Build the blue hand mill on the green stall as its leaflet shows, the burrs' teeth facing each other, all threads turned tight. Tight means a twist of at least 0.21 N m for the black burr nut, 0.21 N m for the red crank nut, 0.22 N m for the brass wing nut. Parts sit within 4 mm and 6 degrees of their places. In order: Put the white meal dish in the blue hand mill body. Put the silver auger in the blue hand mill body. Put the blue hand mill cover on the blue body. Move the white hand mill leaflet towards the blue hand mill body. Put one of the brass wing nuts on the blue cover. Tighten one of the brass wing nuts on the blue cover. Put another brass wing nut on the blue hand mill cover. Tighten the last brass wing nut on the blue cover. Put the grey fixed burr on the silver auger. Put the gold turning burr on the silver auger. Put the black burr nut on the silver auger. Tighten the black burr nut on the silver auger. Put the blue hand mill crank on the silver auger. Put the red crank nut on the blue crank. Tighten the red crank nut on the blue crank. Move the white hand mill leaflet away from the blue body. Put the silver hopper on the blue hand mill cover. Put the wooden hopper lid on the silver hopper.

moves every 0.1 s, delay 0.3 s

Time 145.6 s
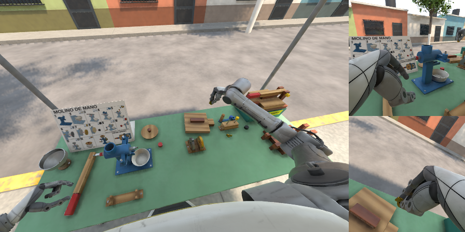C549 R560630403479598504486493599001t517541634i525556635m507559635r489546562e620601303 L383647275563572530506534406020t514475634i517424635m507453580r490457571e388600161 E488549

R455478477501492508500t499507498
R455480476501492508500t499507498i500497499
R454482476501492508500t499506498i500498499m500497498
R454484476501492508500t499506498
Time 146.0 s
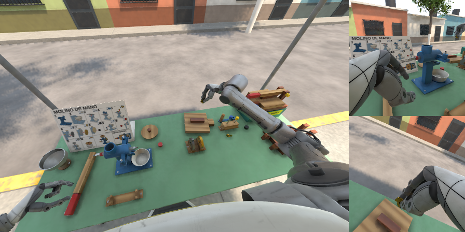C549 R542619394469595503476489597001t517541634i525556635m507559635r489546562e618602304 L383647275563572530506534406020t514475634i517424635m507453580r490457571e388600161 E488549

R453488476502490506500t499507498m499496498
R452490475502487503500t499506498i499497499
R451491475503485500500t499506498
R451494475504483497500t499506498
